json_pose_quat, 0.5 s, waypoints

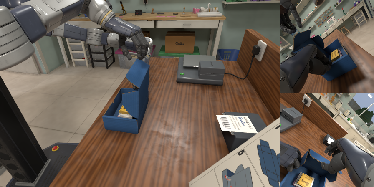R 583 6 251, 18 -2 -98, 97 -14 18, 32, tips 15 24 124, 21 71 125, 4 70 125, -13 71 122, -28 73 110. L 566 83 77, -6 -48 -87, 13 86 -49, 0, tips 14 -40 124, 21 -49 125, 4 -51 124, -13 -51 122, -26 -52 107. Base. Camera 649 -550 448, -9 84 -54, 100 7 -4
{"right": {"position": [0.583, 0.006, 0.251], "rotation": [0.068, 0.752, 0.653, 0.060], "gripper": 0.032, "thumb": [0.015, 0.024, 0.124], "index": [0.021, 0.071, 0.125], "middle": [0.004, 0.070, 0.125], "ring": [-0.013, 0.071, 0.122], "little": [-0.028, 0.073, 0.110]}, "left": {"position": [0.566, 0.083, 0.077], "rotation": [0.012, -0.070, -0.965, 0.252], "gripper": 0.000, "thumb": [0.014, -0.040, 0.124], "index": [0.021, -0.049, 0.125], "middle": [0.004, -0.051, 0.124], "ring": [-0.013, -0.051, 0.122], "little": [-0.026, -0.052, 0.107]}, "base": [0.000, 0.000, 0.000]}

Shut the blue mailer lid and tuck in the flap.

{"right": {"position": [0.613, 0.021, 0.267], "rotation": [-0.036, 0.754, 0.655, -0.032], "index": [0.021, 0.070, 0.125], "middle": [0.004, 0.071, 0.125], "little": [-0.028, 0.072, 0.109]}, "left": {"position": [0.566, 0.083, 0.064], "rotation": [0.017, -0.069, -0.967, 0.244], "thumb": [0.015, -0.044, 0.123], "index": [0.020, -0.048, 0.125], "middle": [0.004, -0.049, 0.124], "little": [-0.025, -0.053, 0.107]}}
